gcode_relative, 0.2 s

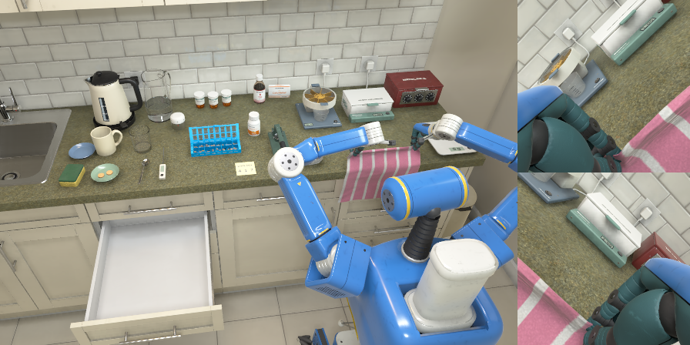R 560 -228 366, 13 0 -99, 99 1 13, 0, tips 16 39 125, 22 51 126, 4 46 125. L 557 14 366, 14 0 -99, -99 -1 -14, 0, tips 13 -38 124, 21 -47 125, 4 -48 124. Base. Camera -618 545 1364, 74 -10 -67, -13 -99 0

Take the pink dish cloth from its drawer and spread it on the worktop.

T1 G91 G1 X43.3 Y0.5 Z-2.8 A0.0 B-3.2 C0.0 S0.0
T2 G91 G1 X43.7 Y0.3 Z-2.6 A0.0 B-3.2 C0.1 S0.0
